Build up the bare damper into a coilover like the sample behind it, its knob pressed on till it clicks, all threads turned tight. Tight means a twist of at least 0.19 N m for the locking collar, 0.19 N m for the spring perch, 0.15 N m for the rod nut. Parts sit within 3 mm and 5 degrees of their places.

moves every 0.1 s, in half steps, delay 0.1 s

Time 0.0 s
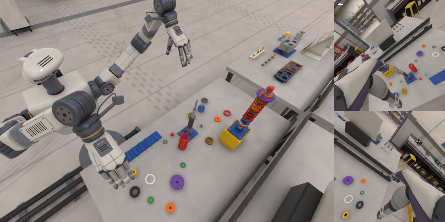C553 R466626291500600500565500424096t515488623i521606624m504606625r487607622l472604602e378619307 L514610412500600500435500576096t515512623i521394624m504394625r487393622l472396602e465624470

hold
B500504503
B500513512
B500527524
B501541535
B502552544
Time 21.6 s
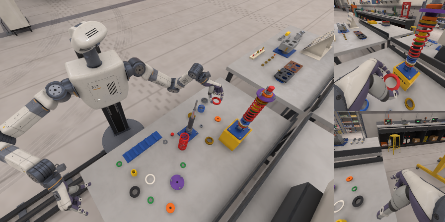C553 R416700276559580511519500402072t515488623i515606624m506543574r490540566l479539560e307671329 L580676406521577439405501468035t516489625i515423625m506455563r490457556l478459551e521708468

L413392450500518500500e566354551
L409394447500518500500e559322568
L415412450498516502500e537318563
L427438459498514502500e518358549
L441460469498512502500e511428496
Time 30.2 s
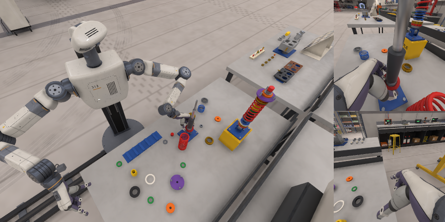C553 R416700275559580511519500402072t515488623i515606624m506543574r490540566l479539560e307671329 L544727386541577451423500436036t515488625i515419626m506457575r490460566l479461560e533686468

L505502503500540500500i500505500m500500499
L509502506500566500500t501492499i501512499m500500497r500500497l500500498
L509500504500582500500t500486498i501516498l501500497
L510500502500592500500i501513498m500500497r500500497
L510500500500596500500t500483498i501514498m500500497r500500497l501500497
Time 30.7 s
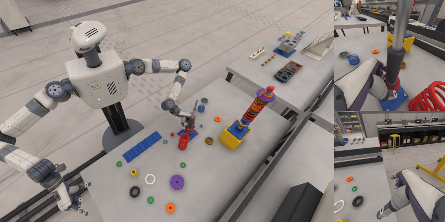C553 R416700276559580511519500402072t515488623i515606624m506543574r490540566l479539560e307671329 L544727386521577439406500467033t516487624i515421625m506457572r490460564l479461558e534672482

L510500500500596500500m500500497r500500497
L508498502500578500500t500485498m500500497r500500497l500500497
L506498501500552500500m500500497r500500497
L504500501500532500500
L504500501500524500500t500485498m500500497r500499498l500499498
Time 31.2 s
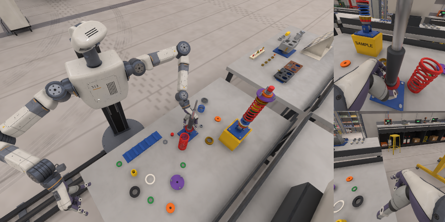C553 R416700275559580511519500402072t515488623i515606624m506543574r490540566l479539560e307671329 L545727385478577440406500535033t516487624i515421625m506457567r491460559l479461554e530649494

L504500501500522500500
L504500501500520500500
L504500501500520500500i502515498m500499498r499499499l500499499
L504500501500522500500
L502500500502522500500
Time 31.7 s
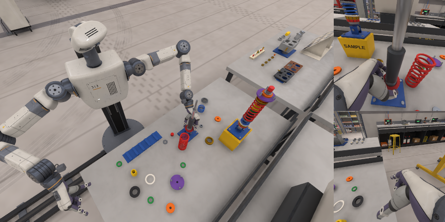C553 R416700276559580511519500402072t515488623i515606624m506543574r490540566l479539560e307671329 L545727386467577445414500551033t516487624i515421625m506456564r490459557l479460552e530648494

L504498501500522500500t499484498m500499499r500499499l500499499
L506498501500520500500
L506498501500522500500
L506498499500526500500e514450454
L505498497500532500500
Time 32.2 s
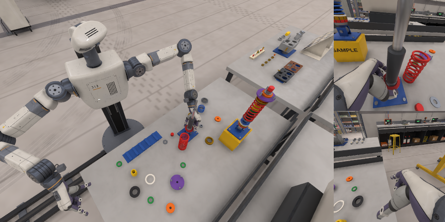C553 R416700276559580511519500402072t515488623i515606624m506543574r490540566l479539560e307671329 L545727386458577452425500566034t516486624i516421625m506455562r490458556l478459551e532641488

L505498495500534500500
L505498495500536500500
L505498497498536500500
L505498497498536500500
L505498495500542500500
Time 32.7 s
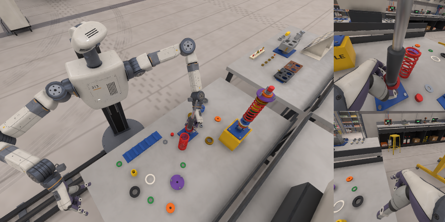C553 R416700276559580511519500402072t515488623i515606624m506543574r490540566l479539560e307672329 L545727385447577464444500583034t516486624i515421625m506455562r490458556l478459551e535634476

L508498492500564498500e519492396
L507498487500588500500t499487498i501513498e520508363
L503500486500590500500t499495500i500505500e513520366
L503500488500574502500t500501500i500499500e506530391
L503498497500528500500t500502500i500496500
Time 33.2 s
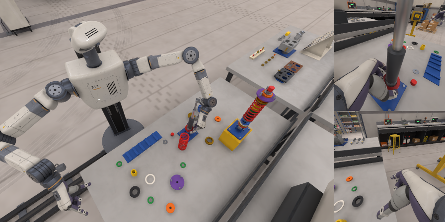C553 R416700276559580511519500402072t515488623i515606624m506543574r490540566l479539560e307671329 L545727385436577497495500600035t516488624i515421625m506455562r490458556l478459551e539634452

L502498502500480500500t499503500i500495500
L502498511500434500500t499505500i500493500m500501504r500500503l500500502
L499498512498408500500t499505500m500502507r500501504l500501503
L497500512498410500500t500503500m500501508r500503504l501502506e482486627
L494500507500436500500t499500500m500500506r500501505l500501504e482496590
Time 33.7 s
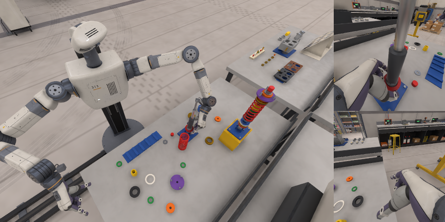C553 R416700276559580511519500402072t515488623i515606624m506543574r490540566l479539560e307671329 L546727385440577478467501594044t515494625i515413625m506457568r490458559l478459553e537632467

L497502505502458500500t500499500m500500505r500501505l500500502
L500502502500464500500r500500504l500500502
L499500504500466500500
L499500506500466500500r500500502
L499500506500466500500r500500501l501500501
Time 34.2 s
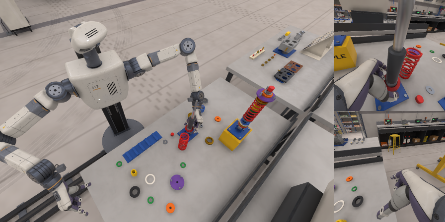C553 R416700276559580511519500402072t515488623i515606624m506543574r490540566l479539560e307672329 L545727385450576459437500578044t515494625i515413625m506457574r490460565l478460558e535635479

L499500504500468500500
L498500502500474500500l500500501
L496500499500480500500
L496498499500482498500
L498498500500482498500
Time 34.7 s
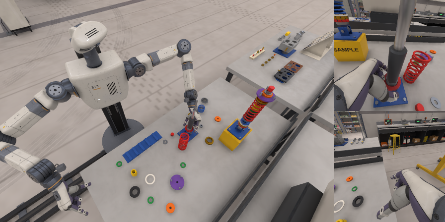C553 R416700276559580511519500402072t515488623i515606624m506543574r490540566l479539560e307671329 L545728386462576448420500559044t515494625i515413625m506457574r490460566l478460559e530648494

L498498500500480500500
L498500502500480500500
L498500502500480500500
L498500500500482500500
L500500500500482500500
